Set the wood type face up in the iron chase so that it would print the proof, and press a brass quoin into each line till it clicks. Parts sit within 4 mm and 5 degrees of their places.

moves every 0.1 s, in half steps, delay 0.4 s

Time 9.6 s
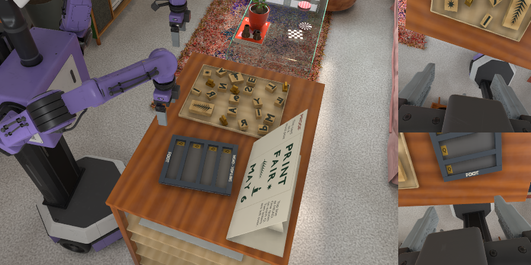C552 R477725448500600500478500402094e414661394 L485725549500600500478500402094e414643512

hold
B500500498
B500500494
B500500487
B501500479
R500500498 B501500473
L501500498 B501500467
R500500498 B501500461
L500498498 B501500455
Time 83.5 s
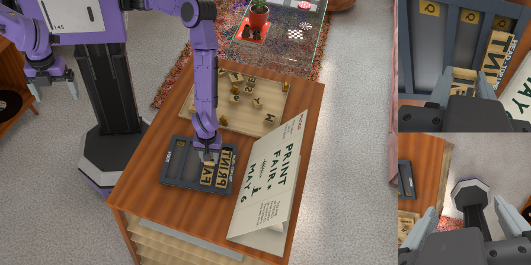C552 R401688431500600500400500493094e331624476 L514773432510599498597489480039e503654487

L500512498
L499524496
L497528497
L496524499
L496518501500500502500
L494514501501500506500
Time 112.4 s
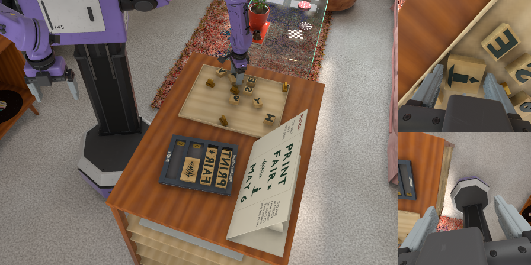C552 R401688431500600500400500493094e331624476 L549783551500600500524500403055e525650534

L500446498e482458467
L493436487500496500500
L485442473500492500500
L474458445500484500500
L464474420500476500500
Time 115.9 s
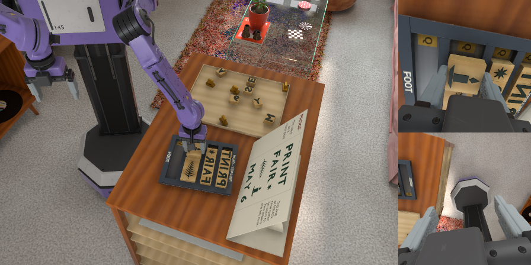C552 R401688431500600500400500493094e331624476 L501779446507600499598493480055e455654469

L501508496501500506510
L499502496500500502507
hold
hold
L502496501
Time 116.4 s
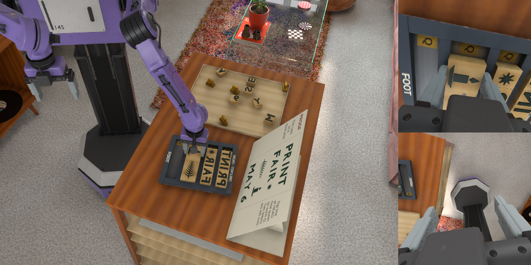C552 R401688431500600500400500493094e331624476 L501782446500600500598500480057e460657469

L502478501
L503458503
L511446510
L527448518500502500490
L555460532500504500500e525470510
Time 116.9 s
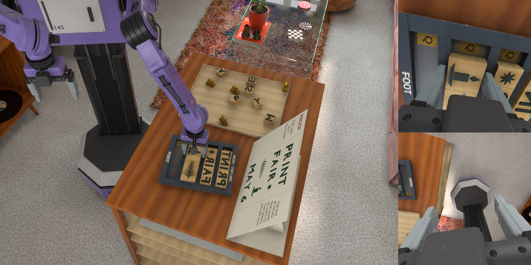C552 R401688431500600500400500493094e331624476 L501781445500600500598500480062e460656469

L582474548500506500500e548482511
L611488566500508500500e573494513
L632494577500510500500
L643498582500510500500
L646500586500510500500
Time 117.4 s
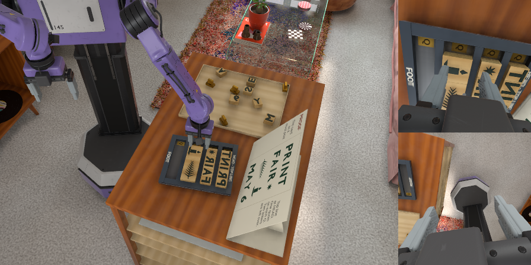C552 R401688431500600500400500493094e331624476 L509771450500600500597500478052e463649471

L647500588500510500500
L647498588500510498500e599530544
L645498588500510498500
L644498586500512498500
L635500582500510500500
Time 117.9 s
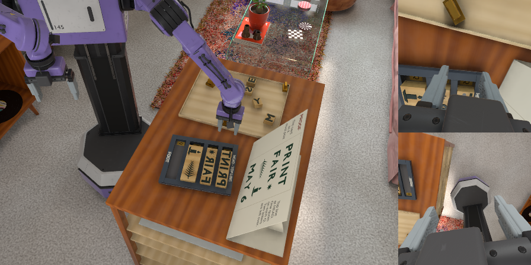C552 R401688431500600500400500493094e331624476 L536770466499600500596500471052e482650476

L625500573500510498500
L596500557
L570498541500506498500
L538498522
L516498508
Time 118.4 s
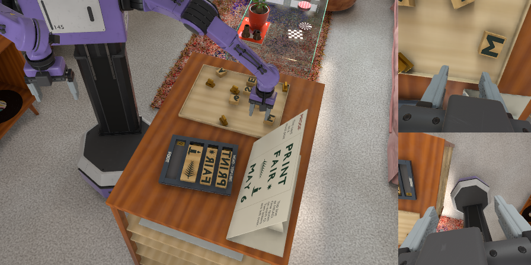C552 R401688431500600500400500493094e331624476 L568770485499600500593501463052e504658487

hold
hold
hold
hold
hold
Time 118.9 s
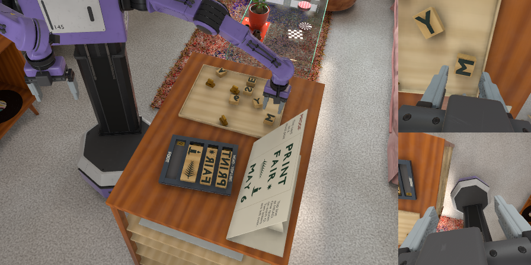C552 R401688431500600500400500493094e331624476 L580770491500600500592500460052e513665496

L498514492500504500500
L497530486500508500500
L497544486500508500500
L498548492
L500548498e499542502
L500542500
L500530500
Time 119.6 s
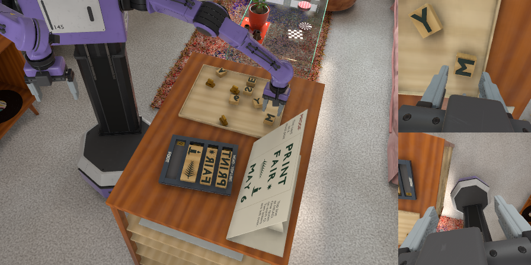C552 R401688431500600500400500493094e331624476 L579774490500600500590500457052e513668496

L500518500
L500508500
L498504500500500500460
L498502500500500500460
L500500500500500500460
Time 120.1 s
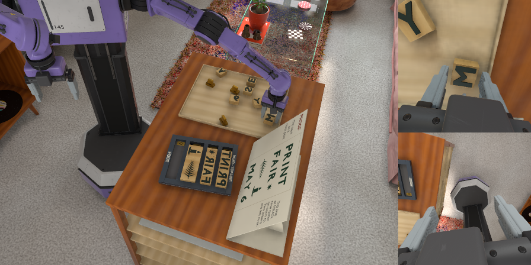C552 R401688431500600500400500493094e331624476 L580783489500600500590500456052e514676497

L500500500500500500490
L500494500500500500490
L500472500500500500490
L498446499500502500500
L488434493500510500500
L471440482502522500500
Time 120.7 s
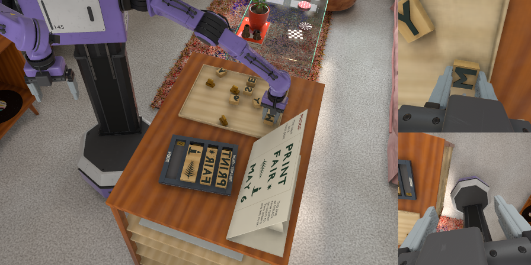C552 R401688431500600500400500493094e331624476 L579783489500600500590500456039e514676497

L446458466502542500500
L424474449500564500500
L395486431500586502500e441444451
L375494417500602502500
L363498410502612500500
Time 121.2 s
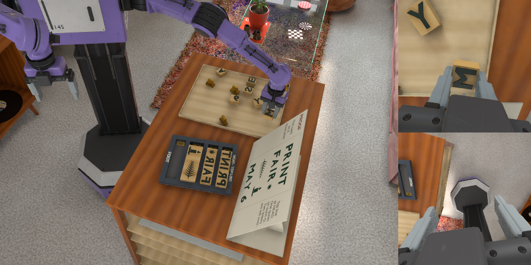C552 R401688431500600500400500493094e331624476 L577773488500600500586500449039e512666494

L358498407502616500500
L358498407500618500500
L360498408500616502500
L360500408500616502500
L360500406500616502500
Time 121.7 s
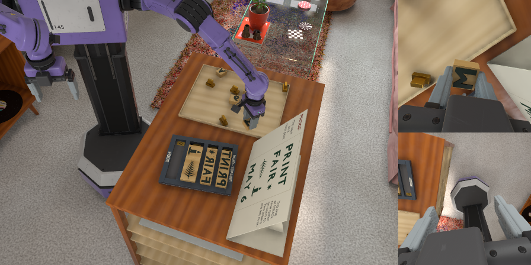C552 R401688431500600500400500493094e331624476 L549770469501600500523500403039e496651482

L360500406502616500500e416490469
L360500408505616497500e408498469
L360500408505616495500e405504472
L363500410504614493500
L372502414502606493500
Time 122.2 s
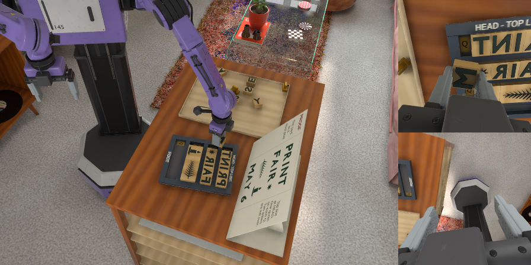C552 R401688431500600500400500493094e331624476 L521770451500600500445500416039e483646478

L385508423502596491500
L409514438500576492500
L433518454498556492500
L463514474499532496500
hold
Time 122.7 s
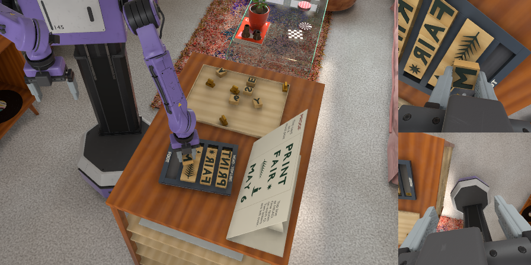C552 R401688431500600500400500493094e331624476 L488771429507600501400507495039e460648471

L497502497
hold
hold
hold
hold
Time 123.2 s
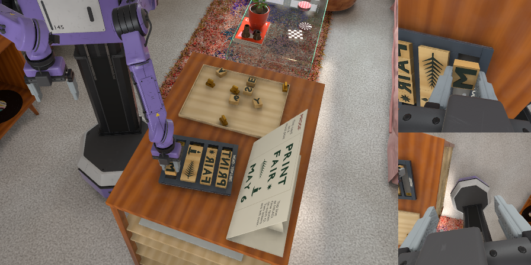C552 R401688431500600500400500493094e331624476 L479773423510599498403510521039e454651470

L502498501
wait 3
L500512500
L500526502
L499530502
L496526501
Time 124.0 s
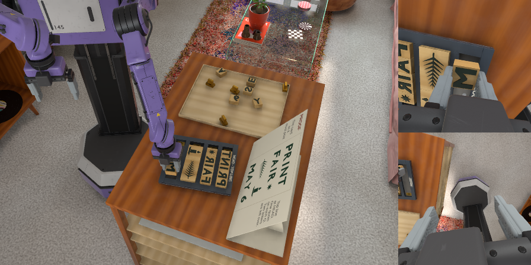C552 R401688431500600500400500493094e331624476 L480773423510599498403510520039e455651470

L494518501498500500500
L494514501499500504500
L495516497501500512500
L501518494505500519500
L502514493504500517500
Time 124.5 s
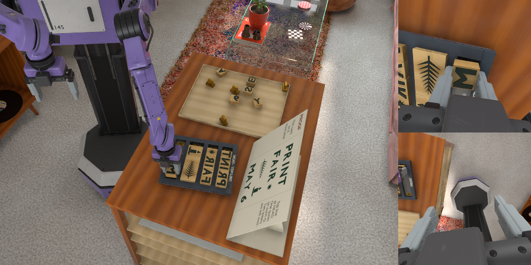C552 R401688431500600500400500493094e331624476 L480778423510599498403510520039e455655469

L501510496502500510510
L500502498499500502507
hold
hold
L502496500
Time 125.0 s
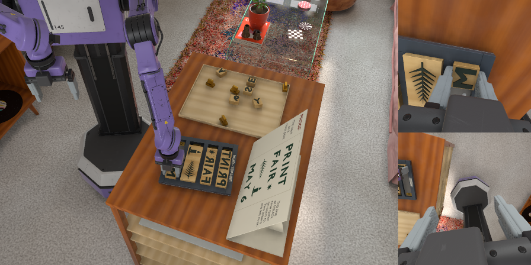C552 R402688431500600500400500493094e331624476 L479782423500600501402500520049e463659469

L502478501
L503458503
L504446516500498500500
L507448527502496500500
L508466525e518460514
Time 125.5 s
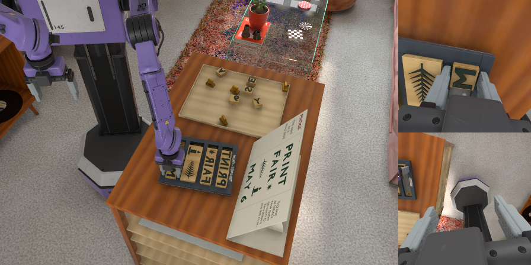C552 R401688431500600500400500493094e331624476 L479781423500600500402500520046e463658469

Le538478513
Le554492512
Le559498513
Le559500514
Le560504516
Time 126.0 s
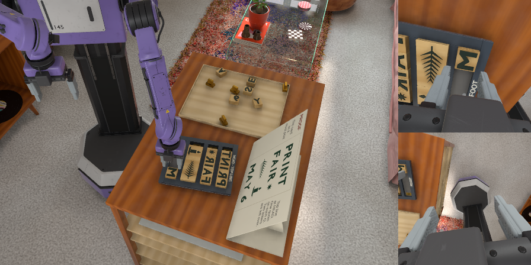C552 R401688431500600500400500493094e331624476 L480772426501600500402500519046e463649471

Le560508518
Le562512520
L500500500e563516522
Le563520524
L500500500498498500506e564526526
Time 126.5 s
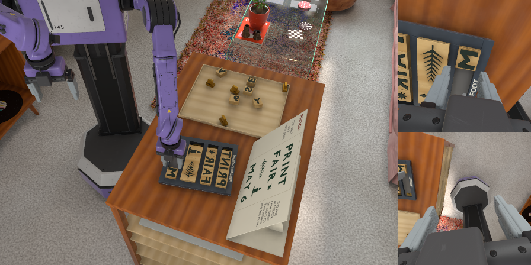C552 R401688431500600500400500493094e331624476 L481772426500600500402500519046e478648475

L510496522498494500500e559510531
L522490556500490500500e551480539
L538488596500484500500
L548492628500476500500
L554496647500472500500
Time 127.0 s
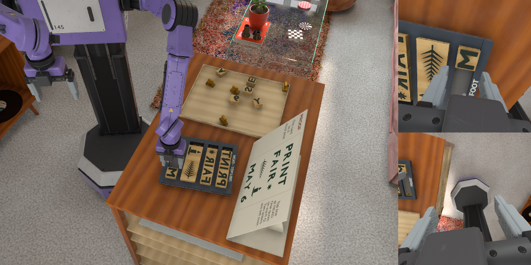C552 R401688431500600500400500493094e331624476 L481772427500600500401500517052e492652480

L557498657500472500500
L557500657502472500500e516448550
L557500657502470501500e510456543
L559500657502470501500e504464534
L559500659502470500500e499470523
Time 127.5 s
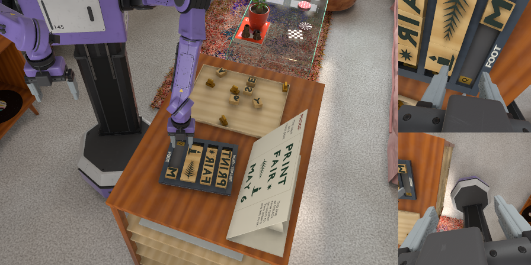C552 R401688431500600500400500493094e331624476 L490770450500600499400500503052e499643488

L559500657501472498500e502480516
L559500657502472500500
L558500655502472500500
L559500657500472500500
L559498657500472498500
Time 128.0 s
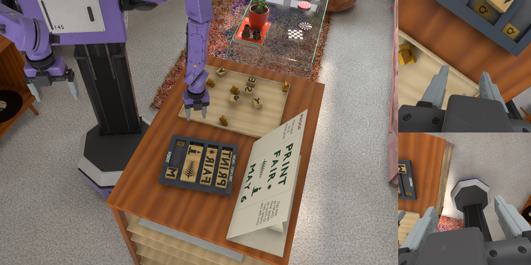C552 R401688431500600500400500493094e331624476 L504770488500600500402500478052e501632498

L561498656501470498500e550510572
L558498655502470500500e547512577
L556500655502472500500e544520572
L555500649502474500500e536528553
L550500640502474500500e531534536
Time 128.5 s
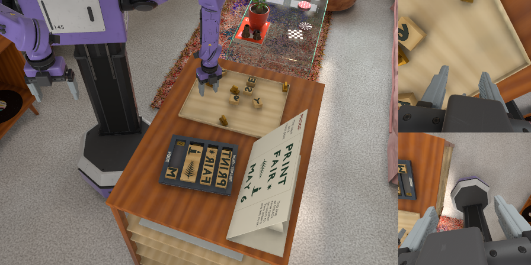C552 R401688431500600500400500493094e331624476 L516770519500600499408499460052e508632507

L542498615502478500500e525532525
L532498589502484500500
L520498555
L510500526500496500500
hold
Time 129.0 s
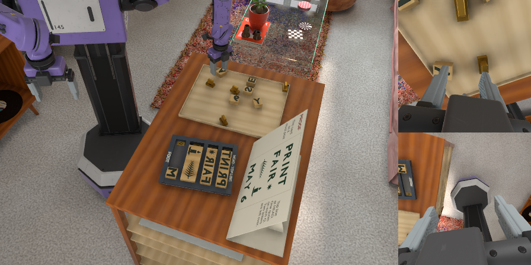C552 R401688431500600500400500493094e331624476 L529770554500600500420500440052e518639522

hold
hold
hold
L500504500
L500528500
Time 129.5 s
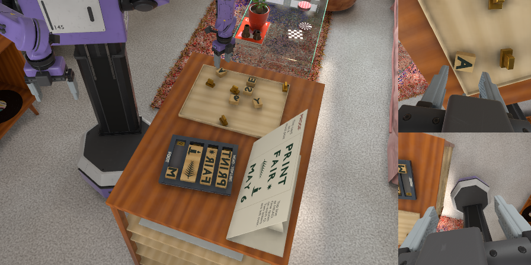C552 R401688431500600500400500493094e331624476 L532770561500600500422500437052e520641523

L498554500500498498500
L498566500
L500560500
L500540500
L500522500
hold
L498502500502500500460
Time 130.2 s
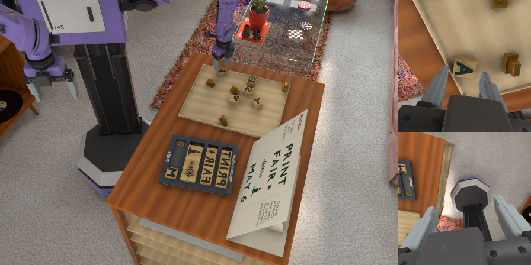C552 R401688431500600500400500493094e331624476 L532778561500600500423500436052e523647527

L498500500502500500460
L500500500500500500461
L500500500
L500496500
L499472502
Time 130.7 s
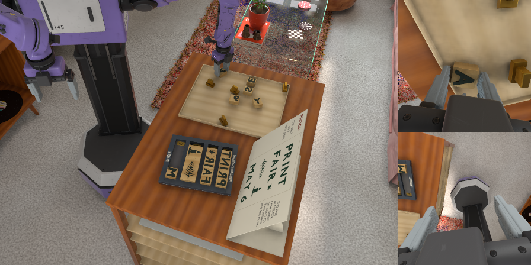C552 R401688431500600500400500493094e331624476 L532783561500600500423500436039e525651530

L498446499e482458478
L495436487500494500500e476446469
L486442468500484500500e471448466
L475460440500470502500e470452462
L466474411500456502500
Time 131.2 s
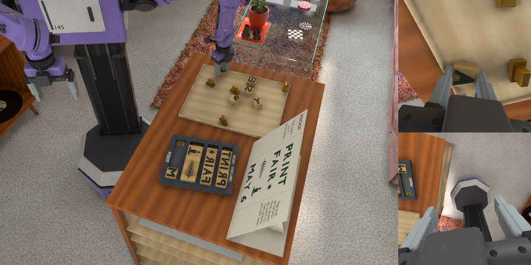C552 R401688431500600500400500493094e331624476 L532782561500600500423500436039e524650529

L455486381500442500500
L445494359500430500500
L438498344498422500500
L437500340498420500500
L435500341498420500500
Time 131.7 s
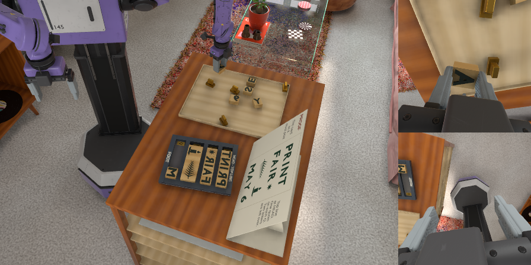C552 R401688431500600500400500493094e331624476 L528771550500600500437501422039e516637519

L435500341498420500500
L435500341498420500500
L437500340498420500500
L437500340499420502500
L436498339496420501500
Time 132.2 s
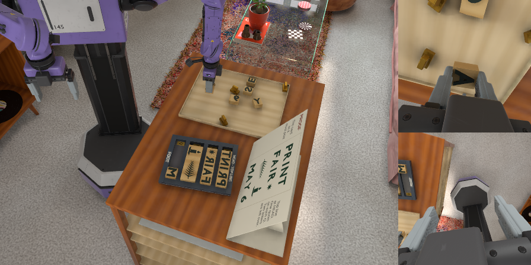C552 R401688431500600500400500493094e331624476 L516770519501600501486501401039e508632508

L438498338496420499500
L438498338493420498500
L438500338493420496500e408522436
L439500340492420494500e401528438
L443502349494426491500e398536443
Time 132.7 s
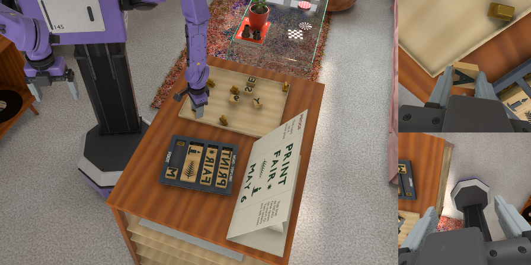C552 R401688431500600500400500493094e331624476 L502770484501600501546500411039e495632492

L449506364494432491500e395544449
L460514394494446491500e404548460
L471518423494462493500e421546470
L483512457497480495500e448532482
Le475516492
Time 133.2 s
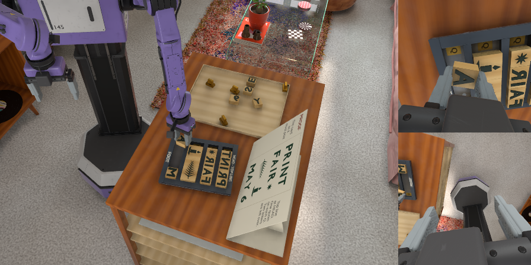C552 R401688431500600500400500493094e331624476 L487771446506600499591494458039e469639476

L499500496
L502500500
hold
L502502500
L500512500
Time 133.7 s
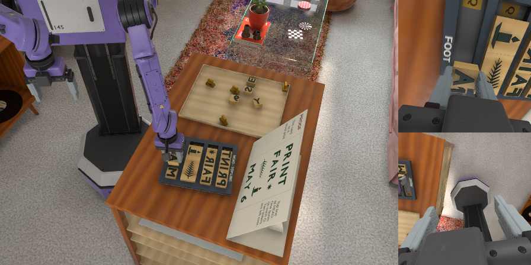C552 R401688431500600500400500493094e331624476 L482773433511599498597489480039e458646472

L500524500e492522492
L499528502e490524492
L496524501e492520494
L494518501499498502500e501514496
L494512499499498506500
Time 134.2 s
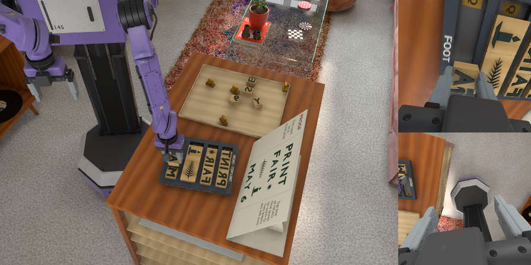C552 R401688431500600500400500493094e331624476 L482774433511599498597489479039e458646472

L498516499503500514500
L503518495505500519500
L503516495504500516500
L503508495500500508510
L501502496499500502507
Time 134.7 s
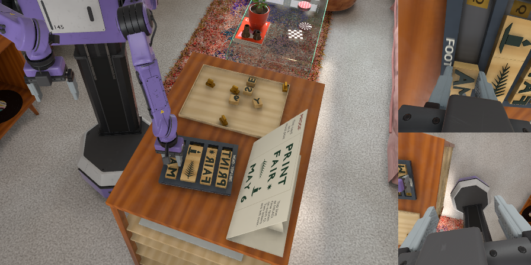C552 R401688431500600500400500493094e331624476 L481779433507600498598492480039e459651470

hold
hold
L500496500
L500478502
L503458503
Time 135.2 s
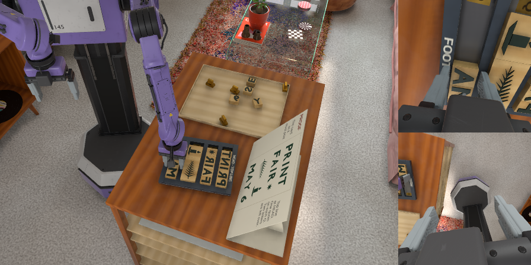C552 R401688431500600500400500493094e331624476 L481782432500600500598500480046e465654470

L510448514500504500500
L522448523500508500506
L546460544500516500500
L569474564502526500500
L592488589502534500500
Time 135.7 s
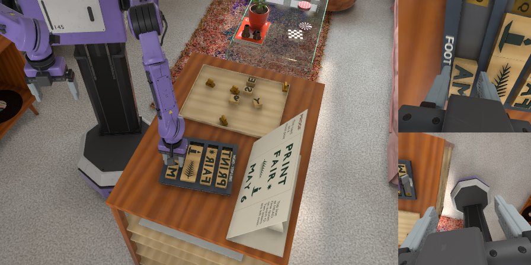C552 R401688431500600500400500493094e331624476 L482777432500600500598500480046e465651471

L607496604500540500500
L617498616500544500500
L619500617500546500500
L621500619502546500500e613490584
L621500619502546500500
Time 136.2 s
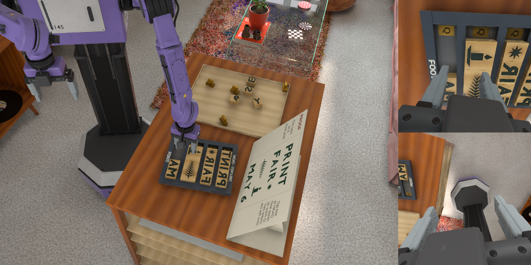C552 R401688431500600500400500493094e331624476 L498770447500600500592499460052e479639479

L621500617502546500500
L619500619502546500500
L619500617500546500500
L621500619500546500500
L621500619502546500500
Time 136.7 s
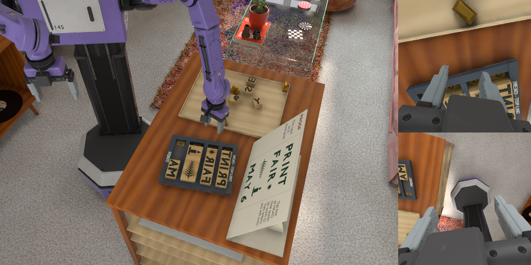C552 R401688431500600500400500493094e331624476 L525770473500600500572500430052e504637497

L619500617502544500500
L611502611502542500500
L600502599501538498500e525530562
L579500578501530498500e514522532
L557498556500522498500e507514511
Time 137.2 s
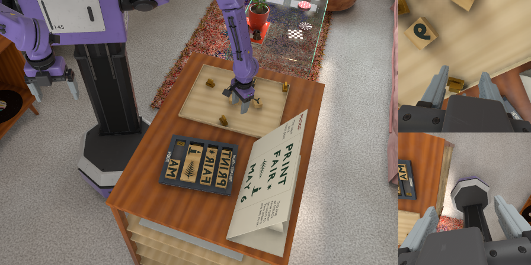C552 R401688431500600500400500493094e331624476 L552770499500600500543500410052e520641523

L532498531500514500500e503508503
Le502506501
hold
hold
hold
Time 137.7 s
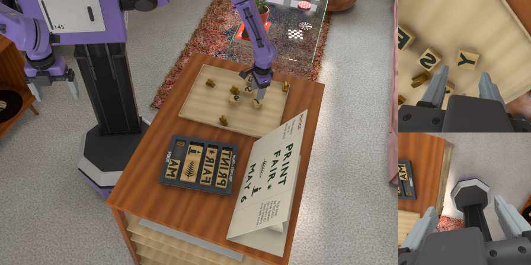C552 R401688431500600500400500493094e331624476 L568770515500600500522500403052e523646531

L502512489500504498500
L502528483500506498500e508528484
L503544485500506500500
L500550492
L500548498
